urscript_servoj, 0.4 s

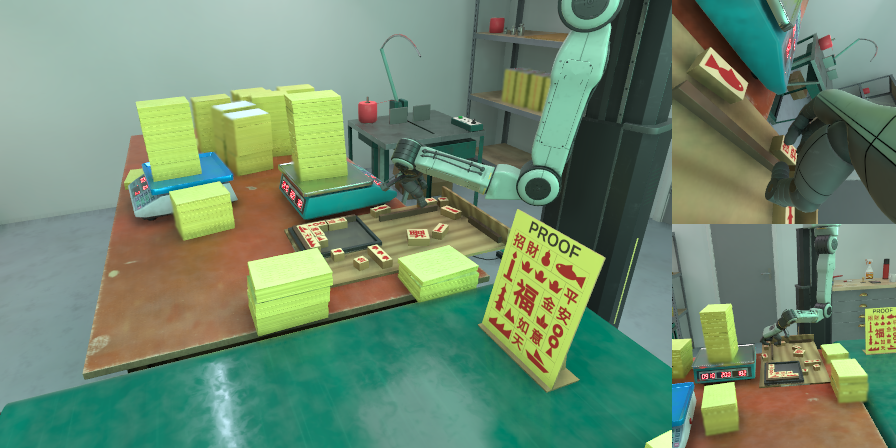R joints 57 0 103 -48 -97 38, 149 -404 831, -45 15 -88, -39 -92 4, 16, tips 23 31 129, 23 81 131, 8 53 89, -13 48 80. Torso joints 689. Base. Camera 1111 614 1439, -48 -76 -44, -83 55 -4
servoj([0.9988, 0.0024, 1.7964, -0.8331, -1.6879, 0.6642])
rq_move(219)
set_thumb([0.023, 0.031, 0.129])
set_index([0.023, 0.081, 0.131])
set_middle([0.008, 0.053, 0.089])
set_ring([-0.013, 0.048, 0.080])
set_torso([0.689])
set_base([0.000, 0.000, 0.0000])

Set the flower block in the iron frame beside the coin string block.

servoj([1.1989, -0.0385, 1.8318, -0.8338, -1.6257, 0.4934])
rq_move(218)
set_middle([0.007, 0.053, 0.089])
